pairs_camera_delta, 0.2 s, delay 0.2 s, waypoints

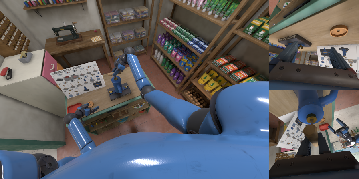R -173 -139 762, -61 55 56, 26 81 -52, 25. L -385 154 818, 21 -19 96, -96 -23 17, 94. Base. Camera 901, 0 -53 -85

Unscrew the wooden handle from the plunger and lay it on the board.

R: position x=+0 y=-19 z=-30 rotation rx=+0.4 ry=+8.7 rz=+14.9 grip=-9 | L: position x=+30 y=-8 z=+64 rotation rx=+10.9 ry=+9.1 rz=+7.2 | base forward=+0 left=-1 turn_left=+0.0
